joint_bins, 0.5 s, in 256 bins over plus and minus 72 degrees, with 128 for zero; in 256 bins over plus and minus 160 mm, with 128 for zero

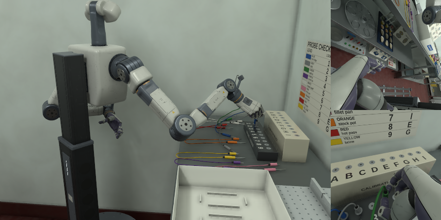R joints 16 45 6 99 9 -82 94, 579 -565 124, 57 2 -82, 7 -100 2, 2, tips 17 34 107, 19 57 109, 6 45 62, -10 43 56, -22 42 50. L joints -35 16 -11 125 79 -93 18, 98 27 14, -83 -56 -4, -51 73 46, 96, tips 15 12 123, 21 -106 124, 4 -106 125, -13 -107 122, -28 -104 102. Torso joints 769. Base. Camera -656 -1246 591, 64 70 -31, 74 -67 1

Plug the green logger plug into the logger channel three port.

126 125 126 123 124 134 132 0 127 119 134 127 135 134 128 129 128 127 129 127 127 128 128 128 128 128 128 128 128 128 255 128 128 128 128 128 128 128 128 128 128 128 128 128 128 128 128 128 128 128
